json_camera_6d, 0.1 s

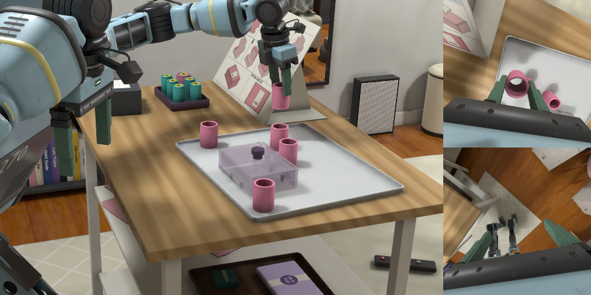R -197 5 1042, -2 92 39, -28 37 -89, 110. L 151 -150 1810, 14 88 46, 47 35 -81, 43. Base. Camera 698, 2 -92 -38
{"right": {"position": [-0.197, 0.005, 1.042], "rotation": [0.961, 0.122, -0.248, -0.276, 0.366, -0.889], "gripper": 0.110}, "left": {"position": [0.151, -0.150, 1.810], "rotation": [0.872, -0.329, 0.363, 0.469, 0.346, -0.812], "gripper": 0.043}, "base": [0.000, 0.000, 0.000]}

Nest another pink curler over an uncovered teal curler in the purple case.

{"right": {"position": [-0.197, 0.005, 1.042], "rotation": [0.961, 0.122, -0.248, -0.276, 0.365, -0.889], "gripper": 0.110}, "left": {"position": [0.115, -0.166, 1.846], "rotation": [0.838, -0.346, 0.422, 0.530, 0.332, -0.781], "gripper": 0.041}, "base": [0.000, 0.000, 0.000]}
